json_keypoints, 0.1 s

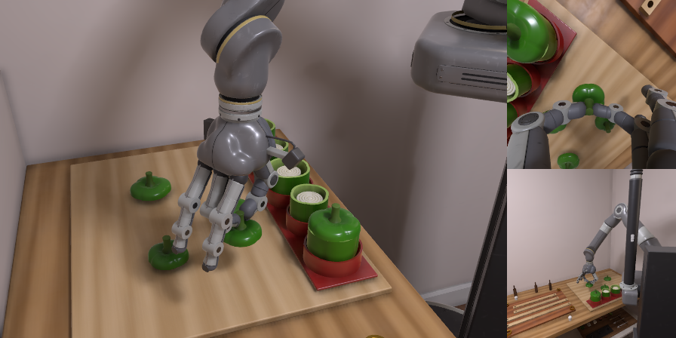R 348 453 110, 2 5 -100, 26 97 5, 8, tips 0 -20 157, 30 95 176, 0 11 160, -30 95 176. Base. Camera 62 1021 569, 36 -79 -50, -91 -41 -1
{"arm": {"points": [346.1, 446.9, 229.8, 344.6, 439.2, 109.3, 351.7, 466.2, 110.7], "thumb": [0.0, -20.2, 157.2], "index": [30.3, 94.8, 176.0], "middle": [0.0, 11.0, 159.5], "ring": [-30.3, 94.9, 175.9]}, "base": [0.0, 0.0, 0.000]}

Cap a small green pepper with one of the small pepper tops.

{"arm": {"points": [327.8, 402.9, 245.3, 326.6, 398.1, 125.0, 331.7, 417.4, 125.8], "thumb": [0.0, -16.4, 155.2], "index": [30.3, 94.6, 176.1], "middle": [0.0, 3.7, 155.9], "ring": [-30.3, 95.6, 175.9]}, "base": [0.3, 0.0, 0.000]}
